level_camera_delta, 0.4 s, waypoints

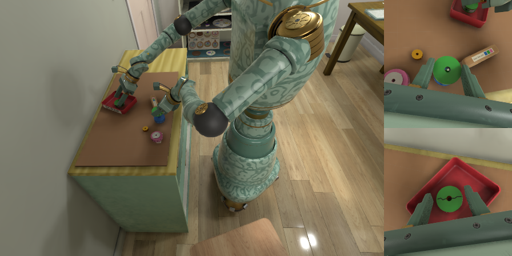R -411 683 825, -63 71 -31, -44 0 90, 60. L -193 649 700, -67 71 23, 33 0 94, 50. Base. Camera 728, -4 74 67, 100 6 0

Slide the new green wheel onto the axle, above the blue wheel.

R504483499500486500496 L500506500500500500495 B500500500
